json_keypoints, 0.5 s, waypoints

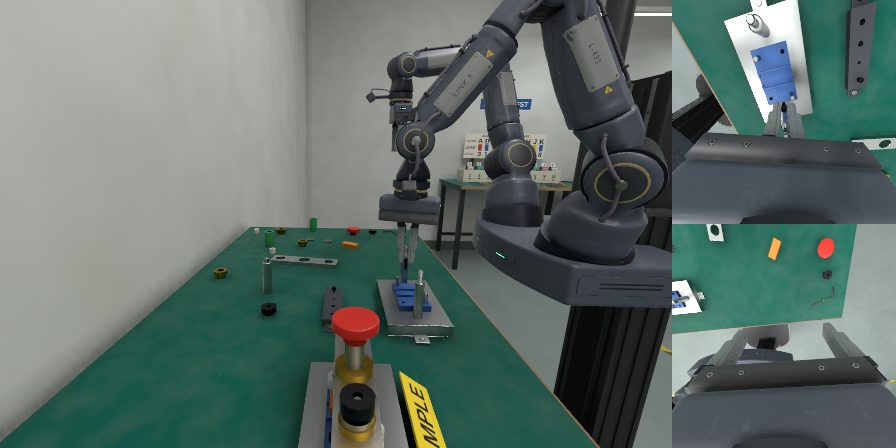R 391 -214 313, 0 0 -100, 0 -100 0, 110. L 419 170 102, 0 0 -100, 95 -31 0, 8. Base. Camera 540 787 314, 3 -97 -23, -100 -4 1
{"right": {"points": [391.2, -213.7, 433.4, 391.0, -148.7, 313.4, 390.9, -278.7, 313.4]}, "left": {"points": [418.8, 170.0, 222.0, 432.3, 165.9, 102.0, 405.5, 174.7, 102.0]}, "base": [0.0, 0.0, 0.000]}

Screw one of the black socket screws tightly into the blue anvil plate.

{"right": {"points": [391.1, -213.3, 434.1, 390.9, -148.3, 314.1, 390.9, -278.3, 314.1]}, "left": {"points": [394.6, 166.4, 193.7, 404.4, 165.7, 73.7, 384.6, 167.8, 73.7]}}
